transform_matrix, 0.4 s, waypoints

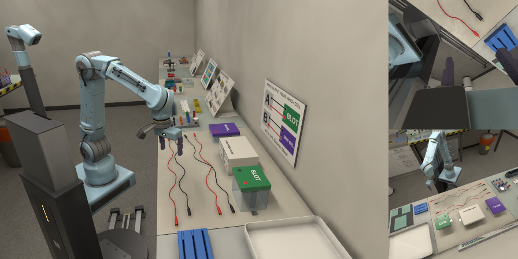R 94 -410 272, 0 0 -100, 0 -100 0, 72. Base. Camera -526 -983 749, 74 51 -44, 56 -83 -2
matrix: 1.000 0.000 0.000 0.094 0.000 -1.000 0.000 -0.410 0.000 0.000 -1.000 0.272; gripper: 0.072
base: 0.000 0.000 0.000

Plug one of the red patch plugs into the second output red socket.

matrix: 1.000 0.000 0.000 0.093 0.000 -1.000 0.000 -0.409 0.000 0.000 -1.000 0.195
